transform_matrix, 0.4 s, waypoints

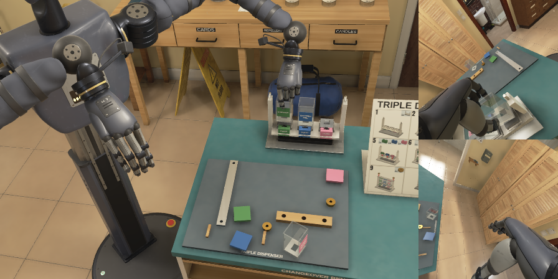R 483 -58 506, 0 0 -100, 100 0 0, 96, tips 15 -12 123, 21 106 124, 4 106 125, -13 107 122, -28 104 102. L 342 546 188, -1 1 -100, -55 84 1, 29, tips 15 -16 124, 14 -75 125, 6 -45 63, -10 -42 56, -22 -42 51. Base. Camera 1115 -274 1123, -60 39 -70, 63 77 -12
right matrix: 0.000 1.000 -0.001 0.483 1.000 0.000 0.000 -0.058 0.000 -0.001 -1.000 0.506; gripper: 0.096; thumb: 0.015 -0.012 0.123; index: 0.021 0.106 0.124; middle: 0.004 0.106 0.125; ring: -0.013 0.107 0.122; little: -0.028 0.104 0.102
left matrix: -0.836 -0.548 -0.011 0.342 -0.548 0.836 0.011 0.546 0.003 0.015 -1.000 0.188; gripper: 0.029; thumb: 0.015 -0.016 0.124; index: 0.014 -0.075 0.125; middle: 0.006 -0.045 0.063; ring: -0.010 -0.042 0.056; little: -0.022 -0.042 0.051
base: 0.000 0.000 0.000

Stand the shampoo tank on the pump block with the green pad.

right matrix: 0.000 1.000 -0.001 0.484 1.000 0.000 0.000 -0.059 0.000 -0.001 -1.000 0.505
left matrix: -0.796 -0.605 -0.006 0.337 -0.605 0.796 0.016 0.554 -0.005 0.016 -1.000 0.181; gripper: 0.014; thumb: 0.016 -0.037 0.120; index: 0.017 -0.054 0.120; middle: 0.006 -0.044 0.063; ring: -0.011 -0.043 0.056; little: -0.021 -0.040 0.052
